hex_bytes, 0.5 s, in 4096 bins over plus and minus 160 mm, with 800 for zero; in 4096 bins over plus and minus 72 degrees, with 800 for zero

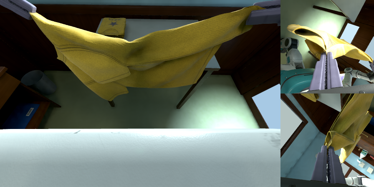R 218 94 224, -83 31 45, -28 46 -84, 3. L -211 88 229, 70 71 6, 57 -61 55, 2. Base. Head 0 60. Camera 1256, 0 87 50, 100 0 0

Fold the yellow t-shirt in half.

800800800800800800FFF800800800800800800FFF800800800800800
